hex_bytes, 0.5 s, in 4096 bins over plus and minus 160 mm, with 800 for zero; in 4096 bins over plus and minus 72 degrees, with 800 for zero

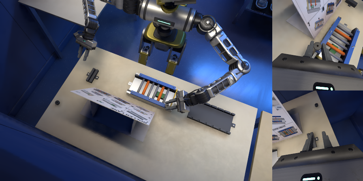R -317 978 638, -36 70 -61, -86 0 51, 30. L 189 1026 348, -72 70 0, 1 0 100, 26. Base. Camera 1979, 1 92 40, 100 -1 0

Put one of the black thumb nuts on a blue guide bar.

800800800800800800B9EAD7A92B3876480588FFF8800800800
